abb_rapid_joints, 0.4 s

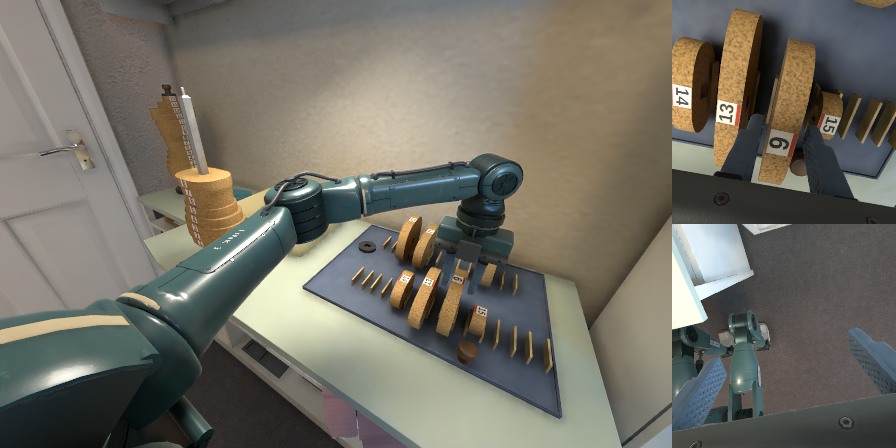R joints 0 106 30 120 -60 106 -141, 300 -358 222, 0 0 -100, 0 -100 0, 110. L joints 94 15 -83 70 91 -99 56, 539 60 102, -1 0 -100, 1 -100 0, 36. Torso joints 248. Base. Head 34 28. Camera 105 51 424, 73 50 -47, 56 -83 0
T_ROB_R: MoveAbsJ [0.2,106.1,29.7,120.3,-60.0,105.9,-141.1], vmax, fine, tool0;
T_ROB_R: g_MoveTo 110.0;
T_ROB_L: MoveAbsJ [93.8,15.1,-83.2,69.8,91.0,-98.9,55.5], vmax, fine, tool0;
T_ROB_L: g_MoveTo 36.0;
Set_torso [247.7];
Set_base [0.0,0.0,0.0];
Set_head [34.1,28.1];

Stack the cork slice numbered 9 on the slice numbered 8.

T_ROB_L: g_MoveTo 16.0;
Set_head [34.3,28.1];
